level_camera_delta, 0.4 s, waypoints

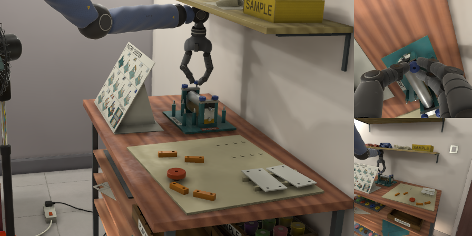R 99 552 2274, 0 100 0, 98 0 -18, 13, tips 0 -18 176, 15 17 178, -15 17 178. Base. Camera 1464, 1 30 95, 100 -4 0

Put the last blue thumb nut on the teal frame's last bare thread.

R500509500500520500488t500509497i500494498m500492498 B500500500
